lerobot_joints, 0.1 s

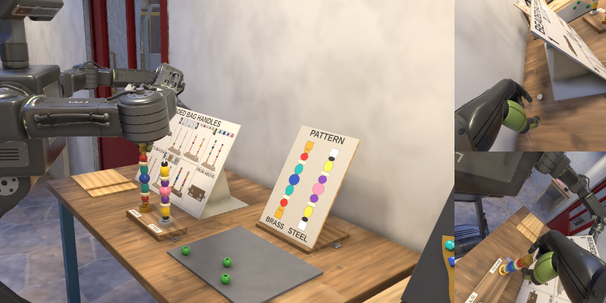R joints 93 24 -83 106 120 -70 -43, 324 38 220, -1 0 -100, -55 84 0, 21, tips 15 22 125, 15 72 125, 7 44 74, -10 40 66, -21 39 60. L joints 90 82 -96 70 126 -67 -60, 447 518 137, -5 -6 -100, -75 66 -1, 20, tips 15 -23 124, 15 -72 125, 6 -43 74, -10 -40 67, -22 -39 60. Torso joints 380. Base. Camera 365 -1178 547, 15 95 -27, 99 -16 2
{"right_j1.pos": 92.9, "right_j2.pos": 23.5, "right_j3.pos": -82.6, "right_j4.pos": 106.0, "right_j5.pos": 119.9, "right_j6.pos": -69.7, "right_j7.pos": -43.2, "right_grip.pos": 21, "right_thumb_x.pos": 14.9, "right_thumb_y.pos": 22.1, "right_thumb_z.pos": 124.7, "right_index_x.pos": 14.9, "right_index_y.pos": 71.8, "right_index_z.pos": 125.2, "right_middle_x.pos": 6.6, "right_middle_y.pos": 43.5, "right_middle_z.pos": 74.0, "right_ring_x.pos": -9.8, "right_ring_y.pos": 40.0, "right_ring_z.pos": 66.0, "right_little_x.pos": -21.5, "right_little_y.pos": 38.9, "right_little_z.pos": 59.6, "left_j1.pos": 90.2, "left_j2.pos": 81.9, "left_j3.pos": -95.6, "left_j4.pos": 70.4, "left_j5.pos": 126.3, "left_j6.pos": -67.4, "left_j7.pos": -60.1, "left_grip.pos": 21, "left_thumb_x.pos": 15.2, "left_thumb_y.pos": -22.5, "left_thumb_z.pos": 124.3, "left_index_x.pos": 15.5, "left_index_y.pos": -71.6, "left_index_z.pos": 125.1, "left_middle_x.pos": 6.0, "left_middle_y.pos": -43.2, "left_middle_z.pos": 74.4, "left_ring_x.pos": -9.9, "left_ring_y.pos": -40.1, "left_ring_z.pos": 66.6, "left_little_x.pos": -21.6, "left_little_y.pos": -39.4, "left_little_z.pos": 59.7, "t1.pos": 380.1, "forward.pos": 0.0, "left.pos": 0.0, "turn_left.pos": 0.0}

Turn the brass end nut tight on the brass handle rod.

{"right_j1.pos": 90.3, "right_j2.pos": 15.8, "right_j3.pos": -80.1, "right_j4.pos": 96.0, "right_j5.pos": 125.7, "right_j6.pos": -85.3, "right_j7.pos": -66.8, "right_grip.pos": 22, "right_thumb_x.pos": 14.9, "right_thumb_y.pos": 21.6, "right_thumb_z.pos": 124.3, "right_index_x.pos": 14.8, "right_index_y.pos": 71.8, "right_index_z.pos": 125.2, "right_middle_x.pos": 6.6, "right_middle_y.pos": 43.7, "right_middle_z.pos": 73.7, "right_ring_x.pos": -9.8, "right_ring_y.pos": 39.9, "right_ring_z.pos": 65.7, "right_little_x.pos": -21.3, "right_little_y.pos": 39.4, "right_little_z.pos": 59.2, "left_j1.pos": 89.8, "left_j2.pos": 82.0, "left_j3.pos": -95.2, "left_j4.pos": 70.5, "left_j5.pos": 126.2, "left_j6.pos": -67.3, "left_j7.pos": -60.0, "left_grip.pos": 20, "left_thumb_x.pos": 15.2, "left_thumb_y.pos": -23.6, "left_thumb_z.pos": 123.9, "left_index_x.pos": 15.4, "left_index_y.pos": -71.5, "left_index_z.pos": 125.0, "left_middle_x.pos": 5.7, "left_middle_y.pos": -43.2, "left_middle_z.pos": 74.1, "left_ring_x.pos": -9.9, "left_ring_y.pos": -40.8, "left_ring_z.pos": 66.3, "left_little_x.pos": -21.5, "left_little_y.pos": -39.5, "left_little_z.pos": 59.7, "t1.pos": 380.8, "forward.pos": 0.0, "left.pos": 0.0, "turn_left.pos": 0.0}
